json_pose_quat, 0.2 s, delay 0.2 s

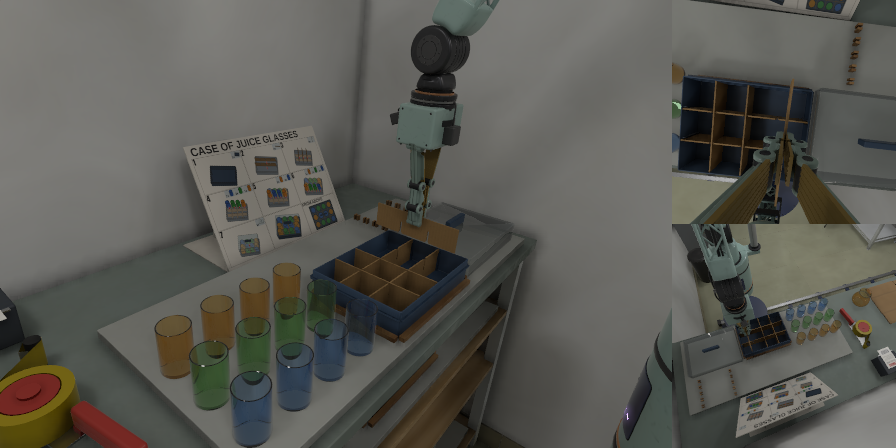R 614 -27 1002, 1 -1 -100, -2 -100 1, 1. Camera 201 780 1363, 57 -72 -40, -77 -64 5
{"arm": {"position": [0.614, -0.027, 1.002], "rotation": [0.005, 1.000, -0.012, 0.004], "gripper": 0.001}}

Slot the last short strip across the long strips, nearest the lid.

{"arm": {"position": [0.603, -0.010, 0.981], "rotation": [0.000, 1.000, -0.001, 0.000], "gripper": 0.000}}
